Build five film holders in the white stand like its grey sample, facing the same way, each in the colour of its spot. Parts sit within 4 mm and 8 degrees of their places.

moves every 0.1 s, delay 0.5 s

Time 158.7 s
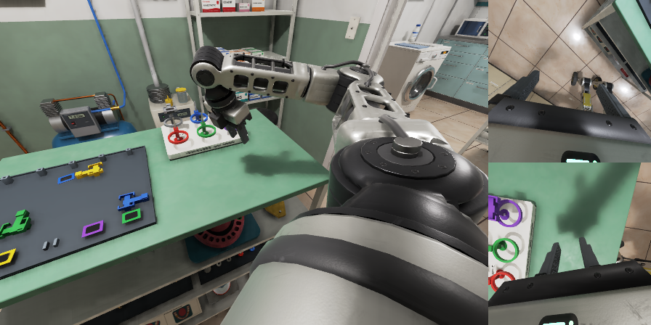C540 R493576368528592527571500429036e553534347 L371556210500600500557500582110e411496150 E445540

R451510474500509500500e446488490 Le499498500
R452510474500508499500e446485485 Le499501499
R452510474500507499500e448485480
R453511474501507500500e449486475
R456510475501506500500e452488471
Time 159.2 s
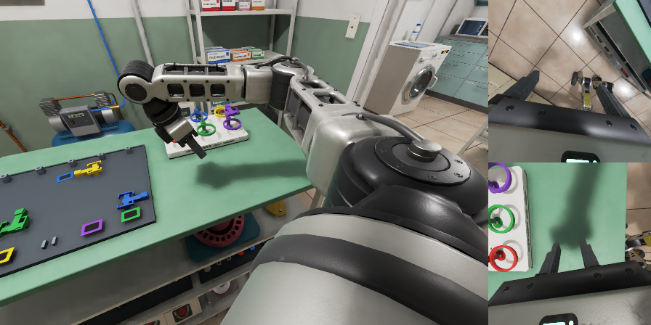C540 R466580355534591523556500417036e522533350 L371555210500600500557500582110e411496150 E445540

R460509477500505500500e458495470
R469509482500503500500
R480510488500502501500
R492512495500501501500
R501512500
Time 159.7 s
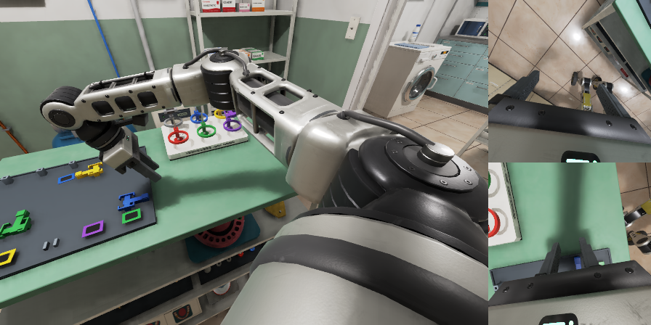C540 R440587341539590518543500410036e492527340 L371556210500600500557500582110e410496150 E445540

R503508501
hold
hold
hold
hold
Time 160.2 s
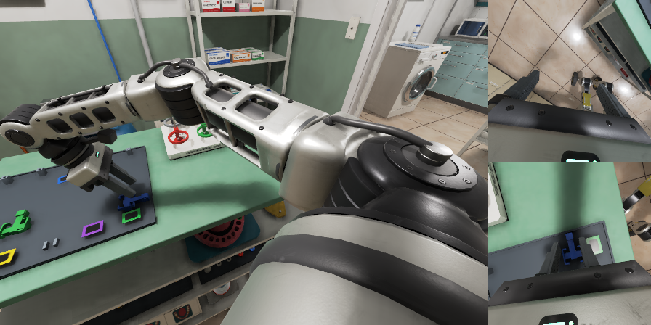C540 R429592334540590516538500407036e477528329 L371556210500600500557500582110e410496150 E445540

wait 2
R504510502
R508519505
R509521505
R507517503
R504510502
R502504501
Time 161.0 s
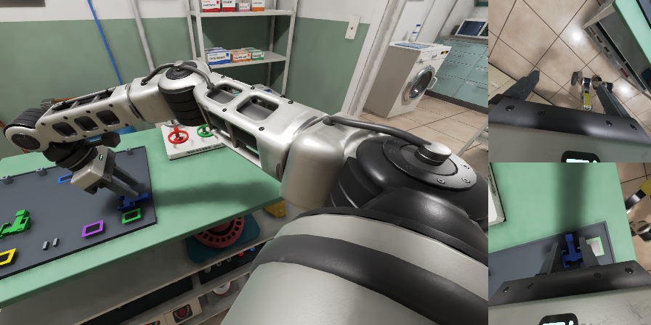C540 R429594334540590517538500408036e478529330 L371556210500600500557500582110e410496150 E445540

hold
hold
hold
hold
hold
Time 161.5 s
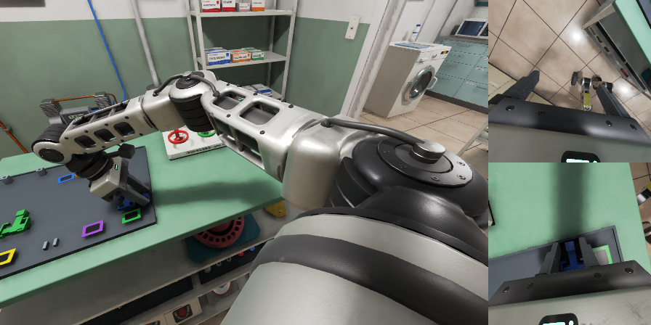C540 R433602336540590517538500408036e480533332 L371556210500600500557500582110e410496150 E445540

R499500500
hold
hold
hold
R500500500500500500464
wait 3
R500494500
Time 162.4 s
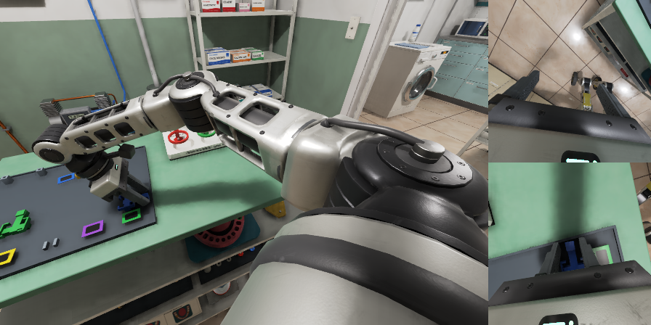C540 R433602336540590517538500408036e480533332 L371556210500600500557500582110e410496150 E445540

R500485500
R499477500
R500473500
R500478500
R500489500500500499500
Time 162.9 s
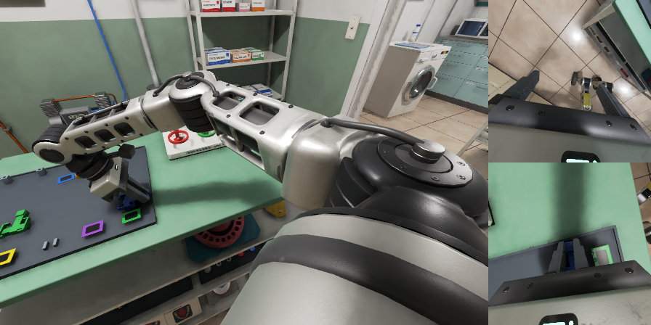C540 R433602336540590517538500408015e480533332 L371556210500600500557500582110e410496150 E445540

hold
hold
hold
hold
B501500501
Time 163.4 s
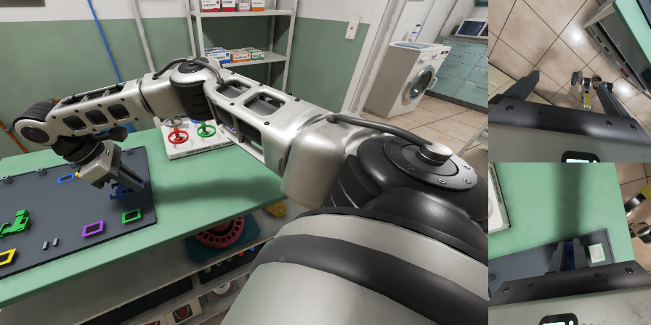C540 R433591336540590517538500408015e481528333 L371556210500600500557500582110e410496150 E445540

B506500510
B515500525
L499501499 B525501542
R498501499 B534502555
R498500499 L499501499 B539502563
B540502566
B538502563
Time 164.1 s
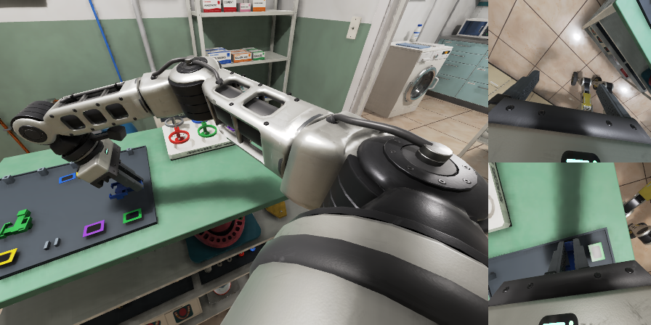C540 R432590336540590517538500408015e481528333 L371556210500600500557500582110e410496150 E445540

B533502555
B525502543
B515501526
R502499500 L501499500
L501499501
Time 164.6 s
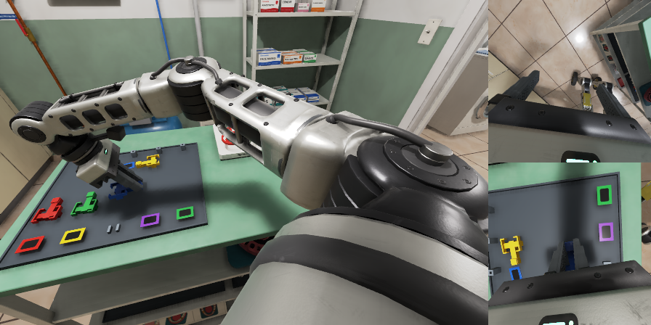C540 R432591336541590516538500408015e481528332 L371556209500600500557500582110e411496149 E445540

hold
R500500500
hold
hold
R503496503
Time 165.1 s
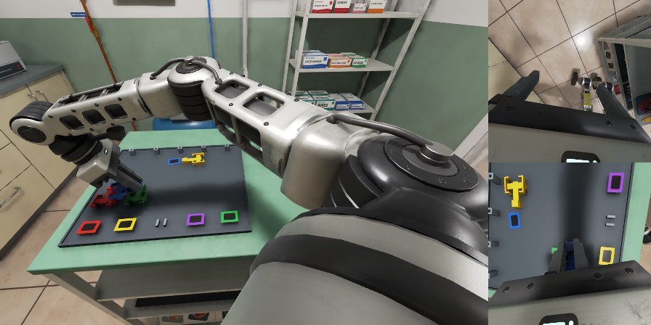C540 R433591336541590517538500408015e481528332 L371556209500600500557499582110e411497149 E445540

R506492508500499500500
R513489519500496500500
R520488530500494500500
R527488538500492500500
R530487541500490500500
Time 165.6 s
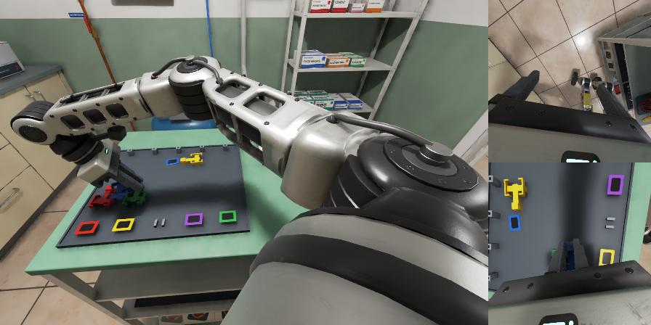C540 R433591336540590517538500408015e481528333 L371556210500600500557500582110e410496150 E445540

R531486542500488500500e537489517
R532486542500487500500e536487514
R533487541500486500500
R533488540500485500500
R534489540500484499500
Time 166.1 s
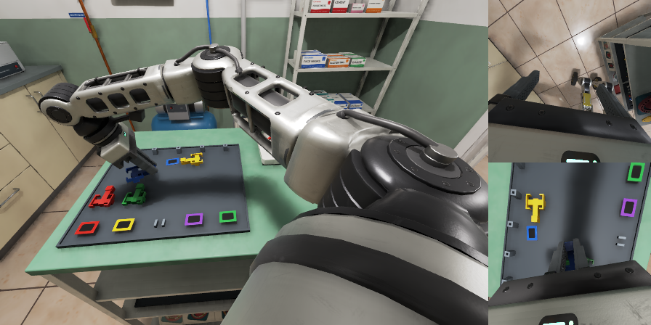C540 R441585348539590520546500411015e491525340 L371556210500600500557500582110e410496150 E445540

R535489539501483500500
R537490538501483500500
R538491536500483500500e544499501
R539492535500483500500
R540493534500482500500
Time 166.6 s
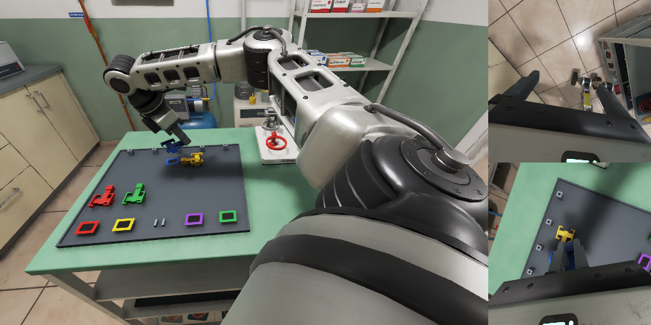C540 R459578371532590529567500426015e512520347 L371556209500600500557500582110e410496150 E445540

R541494532500482500500
R542495531500483500500
R543496529500484499500
R545497528500484499500
R545497526500485500500
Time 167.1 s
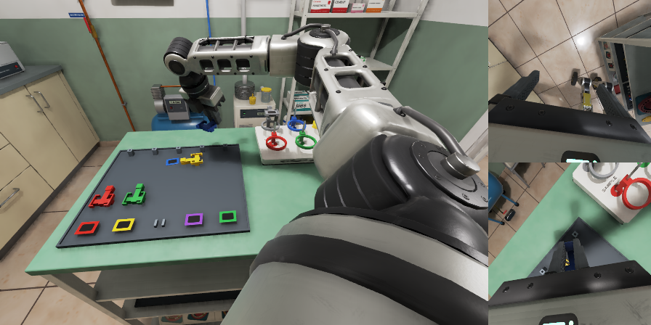C540 R479573392521590538587501451015e536520349 L371556210500600500557500582110e410496150 E445540

R546498525500486500500
R546499524500487500500
R545499523501488500500
R540499520501491500500
R534500517500494499500
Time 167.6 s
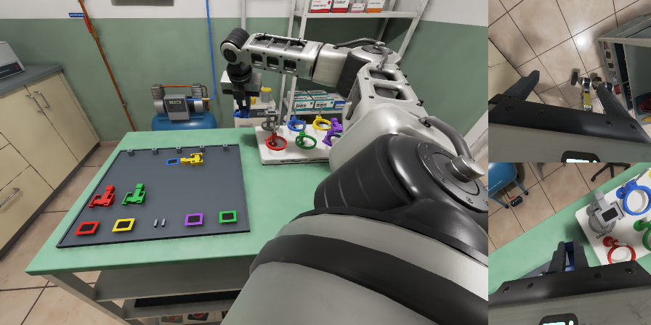C540 R502570408508590542598500481015e557526345 L371556209500600500557500582110e410496150 E445540

R523502511500496499500
R514503507500497500500
R507502503
hold
hold
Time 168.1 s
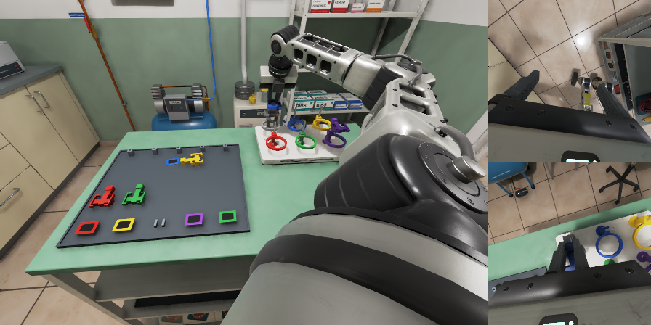C540 R526569421498590543600501503015e569531339 L371556210500600500557500582110e410496150 E445540

hold
hold
hold
hold
hold
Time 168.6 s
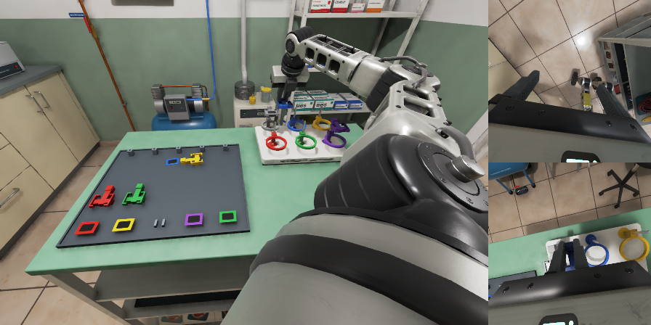C540 R534570425496590543600501508015e570532338 L371556210500600500557500582110e410496150 E445540

hold
hold
hold
R501500500
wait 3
R506500500
R513501500
R520502500
R523503501501501500500
R523504501e507508494
R520504500
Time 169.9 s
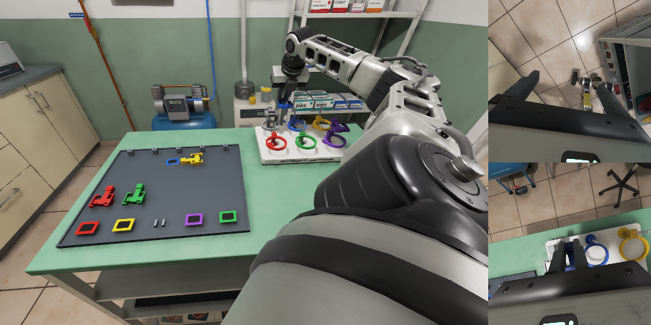C540 R534570425496590543600501508015e570532338 L371556210500600500557500582110e410496150 E445540

R513504500
R508505500
R503505500
R501505500
R500506500
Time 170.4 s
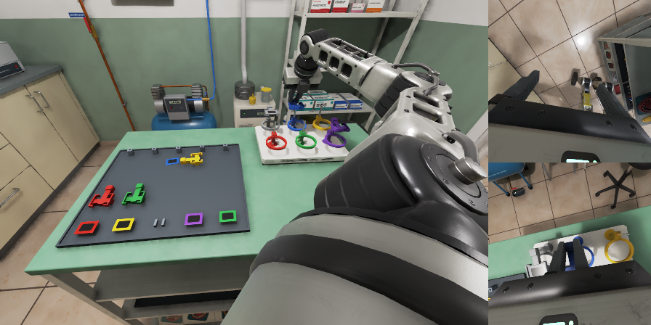C540 R545571425496590544600501507015e574534336 L371556209500600500557500582110e410496150 E445540

R500508500
R500509500
R500508500
hold
R500501500
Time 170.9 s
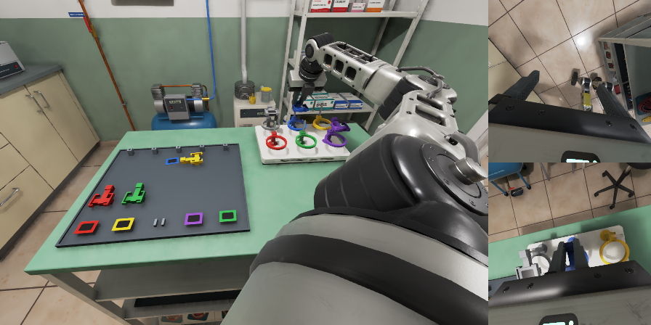C540 R548574425496590544600500507015e575535334 L371556210500600500557500582110e411496150 E445540

hold
hold
R500502500500500500521
hold
R500501500
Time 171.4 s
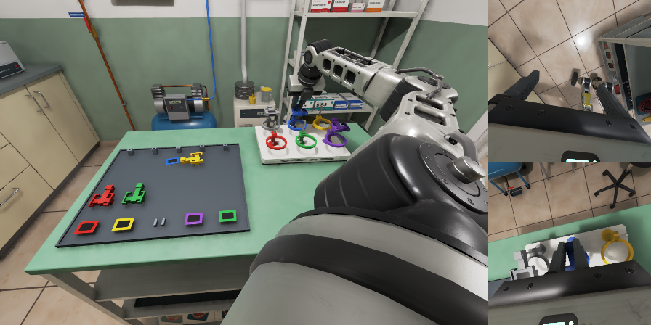C540 R548577425496590544600501507015e576535334 L371556210500600500557500582110e411496150 E445540

hold
R500495498
R501487494
R496481491500499500500
R488478490500497500500
R478476487500493500500
R466473484499488500500
